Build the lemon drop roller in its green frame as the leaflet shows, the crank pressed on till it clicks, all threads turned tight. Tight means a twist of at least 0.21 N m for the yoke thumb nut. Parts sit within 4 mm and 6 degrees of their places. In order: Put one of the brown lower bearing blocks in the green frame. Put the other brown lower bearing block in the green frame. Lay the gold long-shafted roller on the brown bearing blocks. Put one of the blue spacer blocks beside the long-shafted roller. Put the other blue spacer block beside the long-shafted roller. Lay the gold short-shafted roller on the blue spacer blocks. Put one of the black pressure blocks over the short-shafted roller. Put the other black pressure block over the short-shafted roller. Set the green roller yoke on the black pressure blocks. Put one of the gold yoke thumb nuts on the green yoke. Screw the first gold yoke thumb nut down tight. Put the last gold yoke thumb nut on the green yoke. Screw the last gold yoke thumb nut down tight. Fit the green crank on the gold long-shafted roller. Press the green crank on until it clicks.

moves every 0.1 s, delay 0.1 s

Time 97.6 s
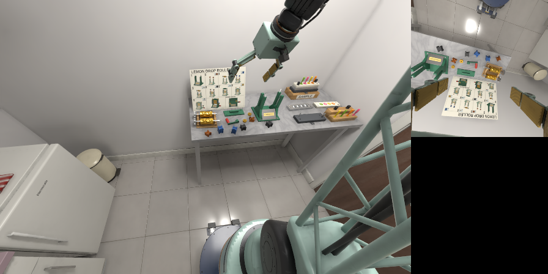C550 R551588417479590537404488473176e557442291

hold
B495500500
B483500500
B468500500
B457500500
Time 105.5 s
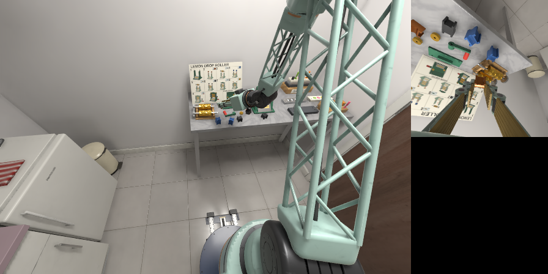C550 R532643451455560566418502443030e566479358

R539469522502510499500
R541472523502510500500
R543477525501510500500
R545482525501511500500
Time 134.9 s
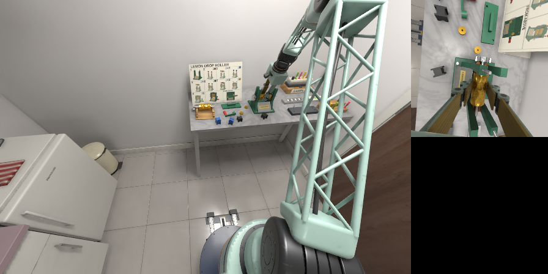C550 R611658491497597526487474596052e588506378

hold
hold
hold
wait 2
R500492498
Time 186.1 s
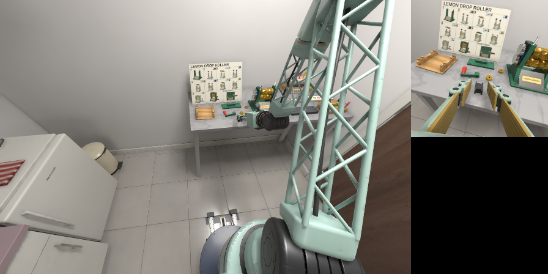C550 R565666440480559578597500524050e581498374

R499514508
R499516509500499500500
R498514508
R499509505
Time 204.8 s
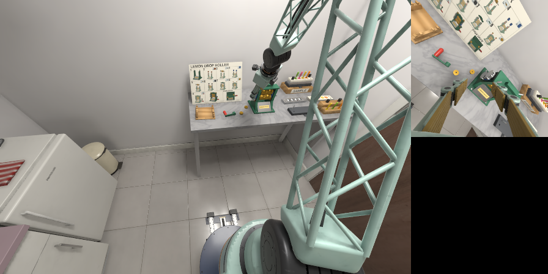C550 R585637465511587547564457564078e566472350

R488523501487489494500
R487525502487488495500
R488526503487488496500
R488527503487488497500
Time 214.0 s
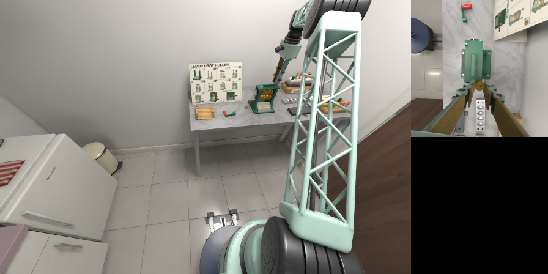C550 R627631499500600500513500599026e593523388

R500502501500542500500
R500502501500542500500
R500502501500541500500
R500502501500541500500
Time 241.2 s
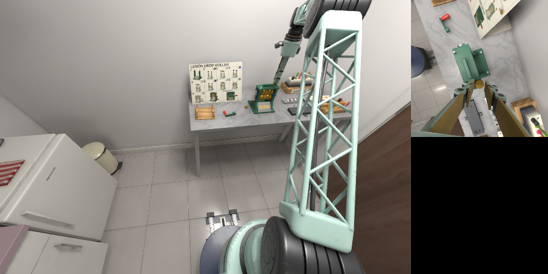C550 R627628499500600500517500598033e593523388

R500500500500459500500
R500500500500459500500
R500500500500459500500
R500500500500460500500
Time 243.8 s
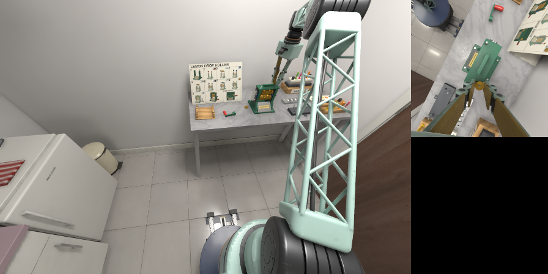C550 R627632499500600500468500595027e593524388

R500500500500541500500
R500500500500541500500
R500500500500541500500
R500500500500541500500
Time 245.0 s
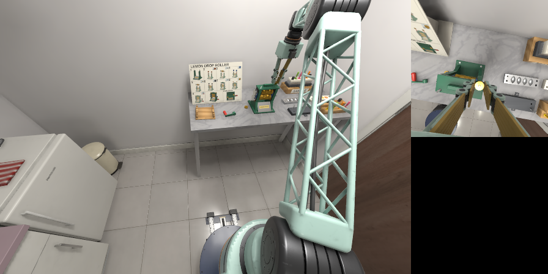C550 R627632499500600500600500502027e594524388

R500500500500541500500
R500500500500540500500
R500500500500540500500
R500500500500541500500
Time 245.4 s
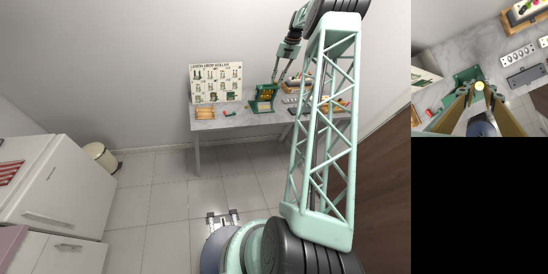C550 R627632499500600500587500450027e594524388

R500500500500541500500
R500500500500541500500
R500500500500541500500
R500500500500541500500
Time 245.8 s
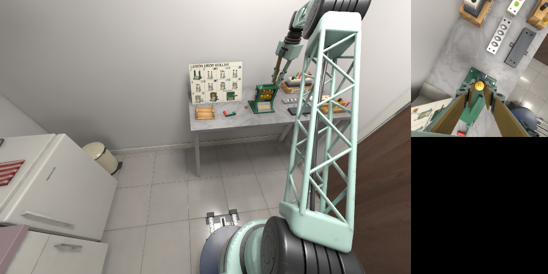C550 R627632499500600500534500406027e594524388

R500500500500541500500
R500500500500541500500
R500500500500541500500
R500500500500541500500
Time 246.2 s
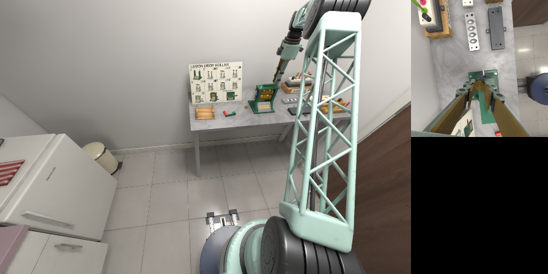C550 R627632499500600500480500402027e594524388

R500500500499540500500
R500500500500540500500
R500500500500541500500
R500500500500542500500
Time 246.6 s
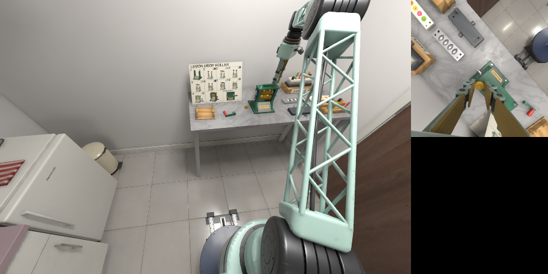C550 R627632499500600500422500437027e594524388

R500500500500541500500
R500500500500540500500
R500500500500538500500
R500500500500524500500
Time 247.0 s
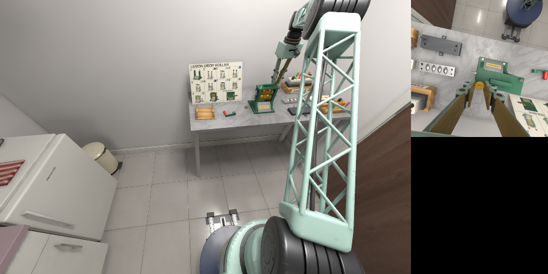C550 R627632499500600500400500494027e594524388

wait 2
R500500500500500500500
hold
R500500500500500500510
R500500500500500500506
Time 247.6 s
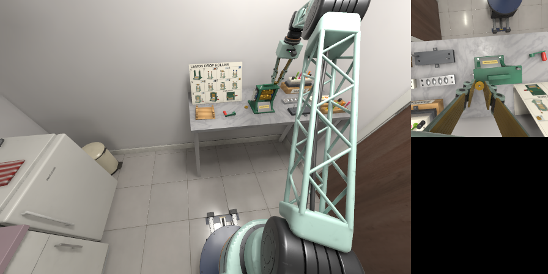C550 R627632499500600500400500508027e594524388

hold
hold
R500499500
R500494500
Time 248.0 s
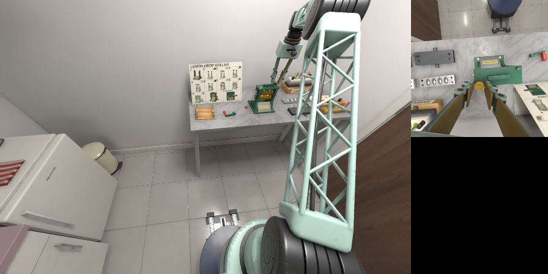C550 R627632499500600500400500508033e594524388

R500489500500497500500
R500490500500483500500
R500495501500467500500
R500499501500460500500
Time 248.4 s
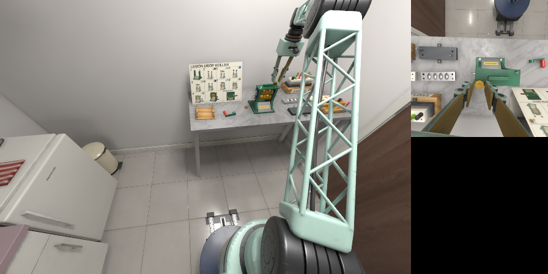C550 R627628499500600500401500483033e593523388

R500500500500459500500
R500500500500459500500
R500500500500459500500
R500500500500459500500
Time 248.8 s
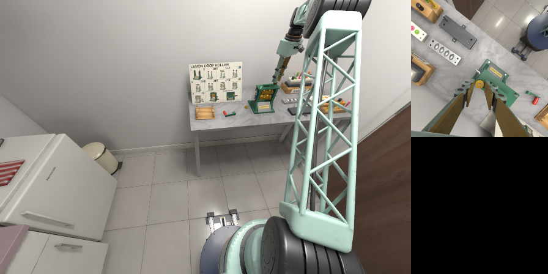C550 R627628499500600500430500428033e593523388

R500500500500459500500
R500500500500459500500
R500500500500459500500
R500500500500459500500
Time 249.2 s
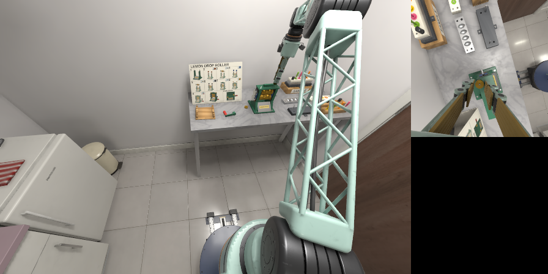C550 R627628499500600500486500401033e593523388

R500500500500460500500
R500500500500460500500
R500499500500459500500
R500500500500459500500
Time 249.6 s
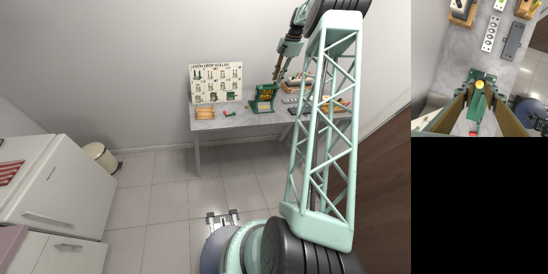C550 R627628499500600500546500411033e593523387

R500500500500459500500
R500500500500459500500
R500500500500459500500
R500500500500459500500
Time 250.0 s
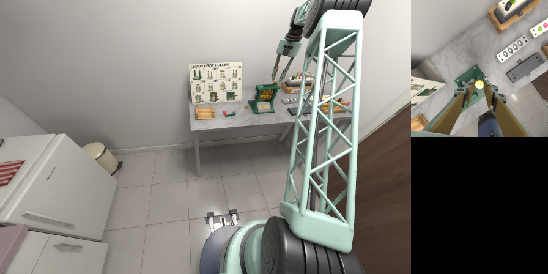C550 R627628499500600500589500455033e593523387

R500500500500460499500
R500500500500460499500
R500500500500459500500
R501500500500459500500
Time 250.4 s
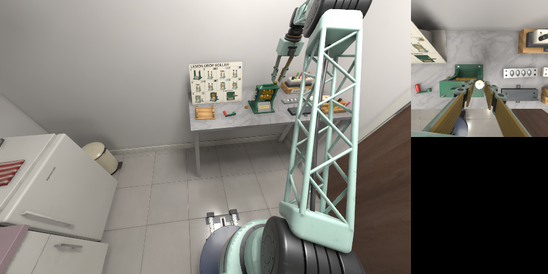C550 R627628499500600500599500515033e593523387

R500500500500459500500
R499499500500459500500
R500500500500459500500
R500500500500459500500
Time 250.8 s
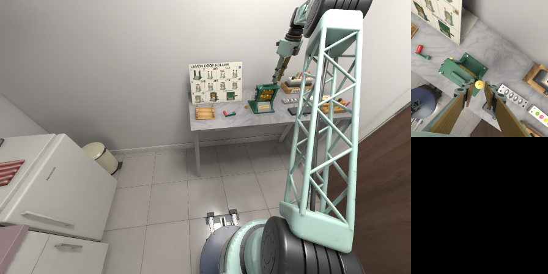C550 R627628499500600501571500570033e593523387

R500500500500459500500
R500500500500459500500
R500500500500460500500
R500500500500460500500
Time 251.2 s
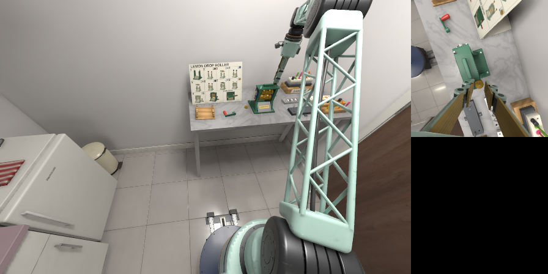C550 R627628499500600500517500599033e593523387

R500501500500459500500
R501500500500459500500
R501500500500459500500
R500500500500459500500
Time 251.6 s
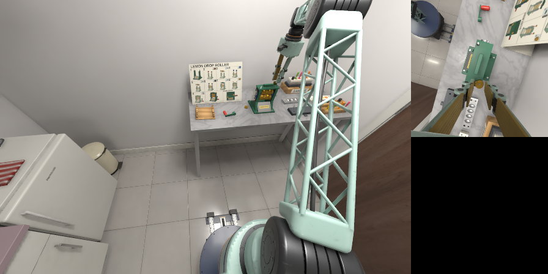C550 R627628499500600500457500590033e594523388

R500501500500459500500
R500501500500459500500
R500505500500469500500
R500510500500485500500
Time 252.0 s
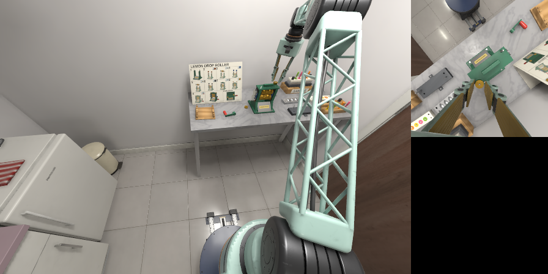C550 R627629499500600500417500556033e594524388

R500511500
hold
hold
hold
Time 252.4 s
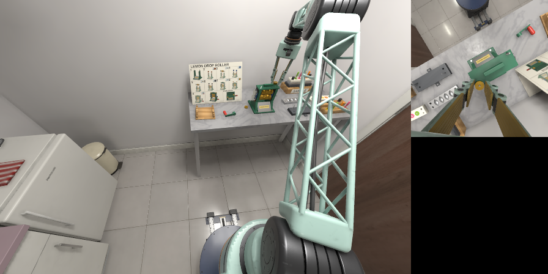C550 R627632499500600500413500550033e594524388

hold
R500500500500500500480
hold
hold
hold
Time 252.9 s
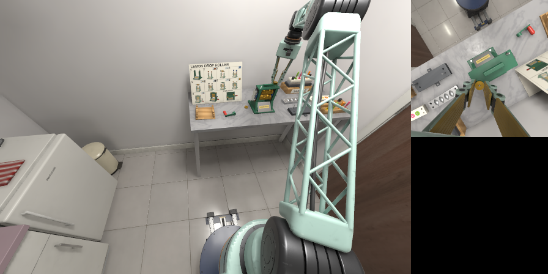C550 R627632499500600500413500550027e594524388

R500500500500509500500
R500500500500526500500
R500500500500538500500
R500500500500541500500
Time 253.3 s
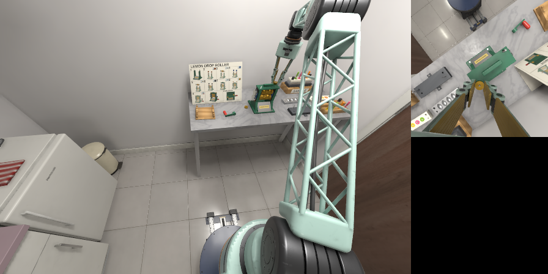C550 R627632499500600500424500564027e594524388

R500500500500541500500
R500500500500541500500
R500500500500541500500
R500500500500541500500
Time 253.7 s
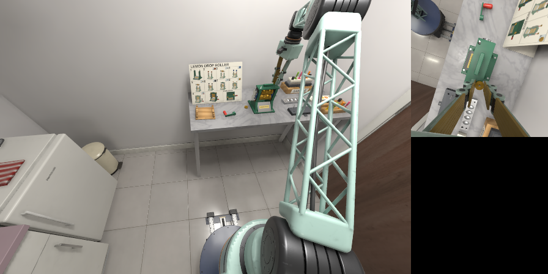C550 R627632499500600500484500599027e594524388

R500500500500541500500
R500500500500541500500
R500500501500541500500
R500500501500541500500
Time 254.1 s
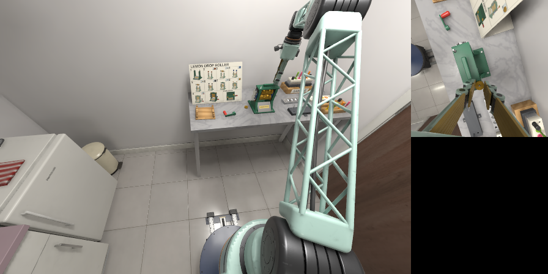C550 R627632499500600500544500590027e594524388

R500500501500541500500
R500500501500541500500
R500500501500541500500
R500501500500542500500
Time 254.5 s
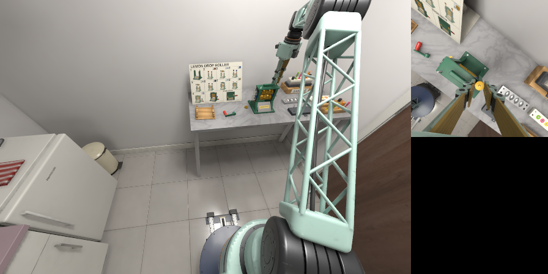C550 R627632499500600500588500547027e594524388

R500501500500542500500
R500501500500542500500
R500500500500538500500
R500500500500523500500
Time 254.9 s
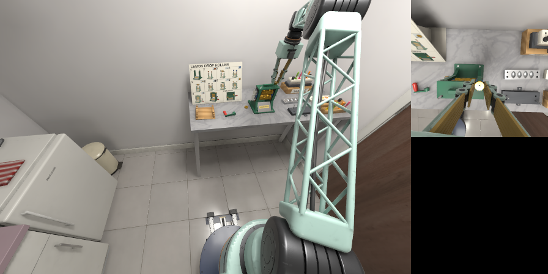C550 R627632499500600500599500487027e593524388

hold
hold
R500500500500504500500
R500500500500517500500
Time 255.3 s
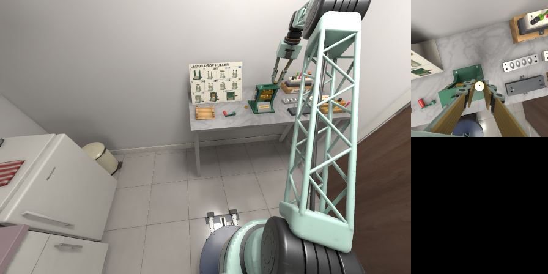C550 R627632499500600500597500475027e593524388

R500500500500532500500
R500500500500539500500
R500500500500537500500
R500500500500526500500
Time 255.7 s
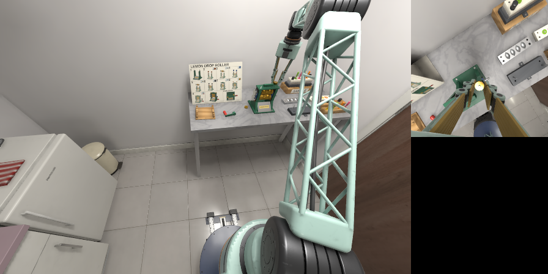C550 R627632499500600500576500435027e593524388

R500500500500515500500
R500500500500507500500
hold
hold
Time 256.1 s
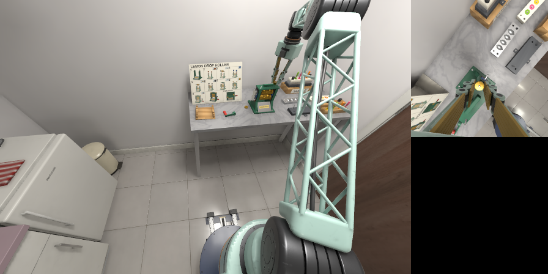C550 R627632499500600500562500422027e593524388

R500500500500501500510
R500500500500501500506
hold
hold
hold
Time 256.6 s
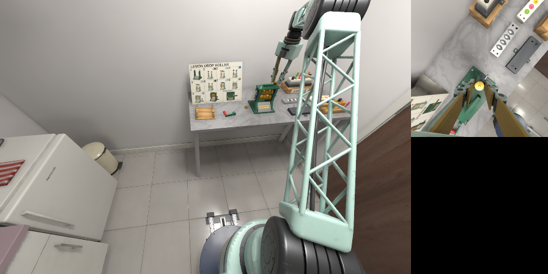C550 R627632499500600500562500421033e593524388

hold
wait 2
R500493500500500500513
R498484499
R492474494500501500500
